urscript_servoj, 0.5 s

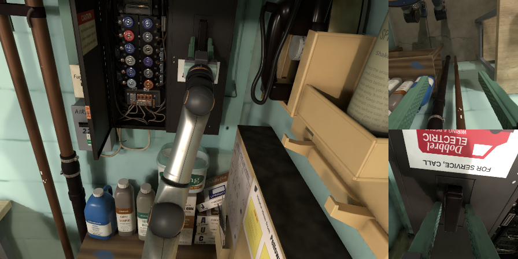R joints 125 7 12 36 3 -49 -16, 600 -340 1682, 92 -4 39, 4 100 0, 37. L joints 164 17 -146 58 -25 115 -160, 382 232 1335, 0 0 -100, 0 100 0, 80. Torso joints 329. Camera -123 -291 1811, 87 -6 -49, -3 -100 7
servoj([2.1750, 0.1182, 0.2165, 0.6288, 0.0456, -0.8469, -0.2776]) # right
rq_move(137) # right
servoj([2.8678, 0.2971, -2.5479, 1.0185, -0.4396, 2.0103, -2.8012]) # left
rq_move(0) # left
set_torso([0.329])

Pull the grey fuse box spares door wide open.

servoj([2.1641, 0.1164, 0.2163, 0.6620, 0.0456, -0.8688, -0.2764]) # right
rq_move(250) # right
servoj([2.8705, 0.2990, -2.5480, 1.0214, -0.4396, 2.0101, -2.8006]) # left
